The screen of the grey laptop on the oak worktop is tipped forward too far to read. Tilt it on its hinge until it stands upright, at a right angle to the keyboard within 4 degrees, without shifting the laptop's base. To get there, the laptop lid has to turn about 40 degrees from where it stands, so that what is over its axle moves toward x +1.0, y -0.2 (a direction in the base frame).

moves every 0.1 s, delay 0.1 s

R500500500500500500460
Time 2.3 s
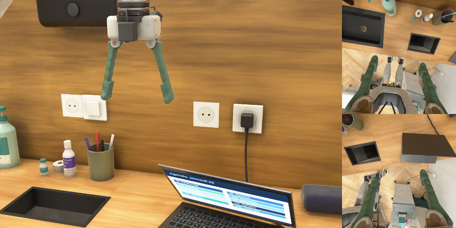C516 R483547438500600500596500473124e476452366 L364540485500600500596500473124e290446473

R503503499501500500460
R507508496503501499460
R515517492506502498500
R524527487509503496500
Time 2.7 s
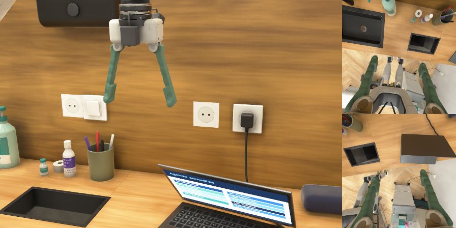C516 R485549437501600503596500472124e477454364 L364540485500600500596500473124e290446473

R528532485510504495500
R527532486510504495460
R525530487509503496460e509534465
R524529489509503496460e503528468
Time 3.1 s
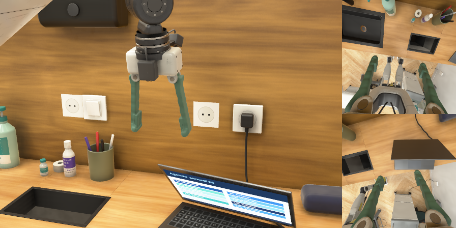C516 R496563431507598518594499467086e485470348 L364540484500600500596500473124e290446473

R523529489509503495460e498521471
R524531489509504495460e491506475
R526533488510504495460e487493482
R528535487511504495500e487491485
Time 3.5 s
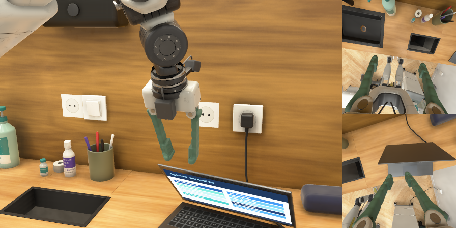C516 R507577427513594531593499462029e485478336 L364540485500600500596500473124e290446473

R529536489512504494500e494503486
R529539491512504494500
R525535494510504495500
R519530497508504496500
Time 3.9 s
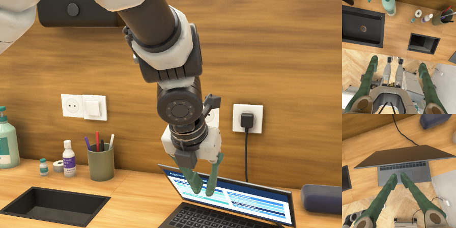C516 R519593423522587545590499457011e483480330 L364540485500600500596500473124e290445473

R512521501506503497500
R506512503504501498500
R503505501
hold
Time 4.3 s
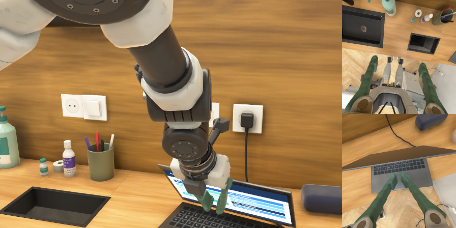C516 R523601424526582551589500454011e486487329 L364540485500600500596500473124e290445473

R500500500
hold
hold
R502499504
R504496508
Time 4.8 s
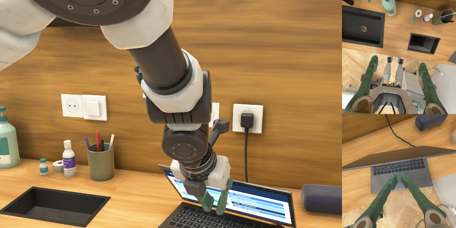C516 R523601424526582551589500454011e486487329 L364540485500600500596500473124e290445473

R507492514
R511487520
R514481525
R514476528
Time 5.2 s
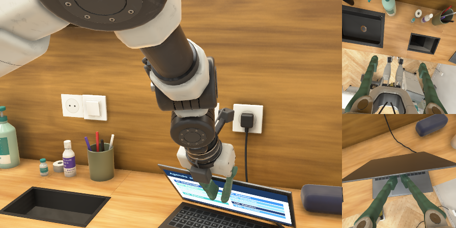C516 R527597431526582551589500454011e488488332 L364540485500600500596500473124e290445473

R516474531
R518477534
R518481535
R518484534
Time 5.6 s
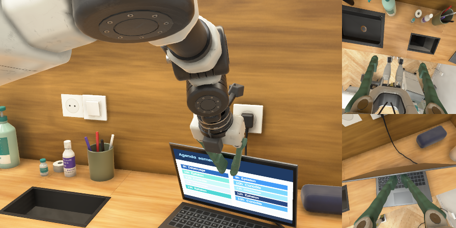C516 R534587444526582550589500454011e492493338 L364540485500600500596500473124e290445472

R516488530
R513492525
R509496518
R506497511
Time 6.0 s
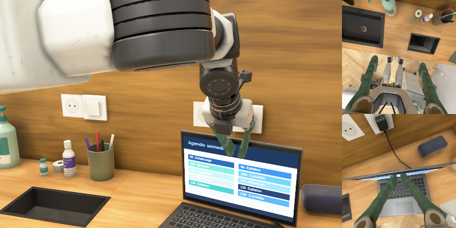C516 R540583456526582550589500454011e498502346 L364540485500600500596500473124e290445472

R503499505
hold
hold
R496496492501500500529
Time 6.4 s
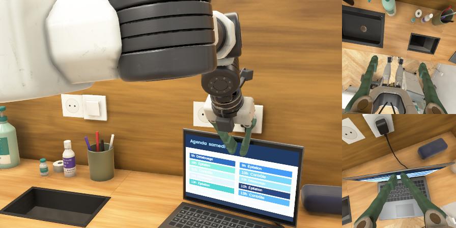C516 R541583457526582551589500454011e499505349 L364540485500600500596500473124e290445473

R490491483501500500540
R485484472500500500540
R481477466500500500540e479468470
R481472465500500500540
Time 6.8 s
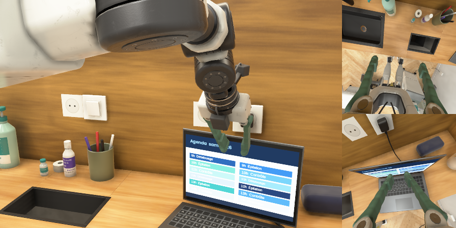C516 R537578449527582551589500454039e495496342 L364540485500600500596500473124e290445473

R483472468500500501540
R488476477500499501540
R492484485499499501540
R497492493499500501534
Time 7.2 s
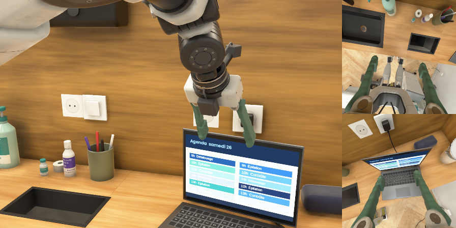C516 R530566437527582551589500454097e485485329 L364540485500600500596500473124e290446473

hold
hold
hold
hold
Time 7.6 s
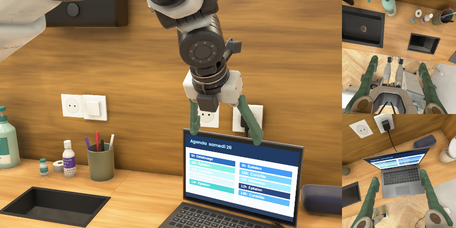C516 R530565435526582551589500454124e483483328 L364540485500600500596500473124e290446473

R499500500
hold
R500500500
hold
hold
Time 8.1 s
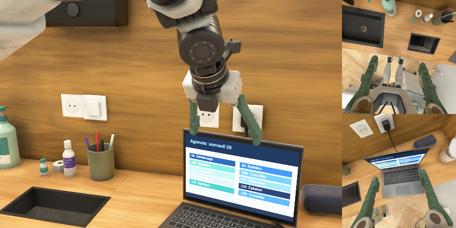C516 R529565435526582551589500454124e483483328 L364540485500600500596500473124e290446472

hold
hold
hold
hold
